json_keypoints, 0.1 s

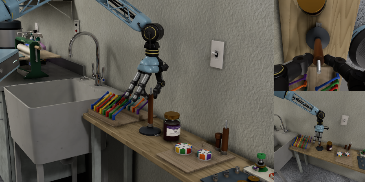R 759 164 179, -2 -2 -100, -86 -51 3, 18, tips 0 -23 176, 30 108 170, 0 18 177, -30 108 170. Camera 580 -1423 612, 7 96 -25, 100 -7 1
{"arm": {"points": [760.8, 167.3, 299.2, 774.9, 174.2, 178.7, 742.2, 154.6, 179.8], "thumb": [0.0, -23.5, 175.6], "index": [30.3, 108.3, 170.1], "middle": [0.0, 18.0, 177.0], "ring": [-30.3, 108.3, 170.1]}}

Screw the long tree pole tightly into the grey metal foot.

{"arm": {"points": [759.5, 167.4, 298.8, 767.6, 168.0, 178.6, 745.3, 162.4, 179.2], "thumb": [0.0, -10.1, 171.1], "index": [30.3, 108.5, 170.2], "middle": [0.0, 3.0, 171.0], "ring": [-30.3, 108.5, 170.2]}}
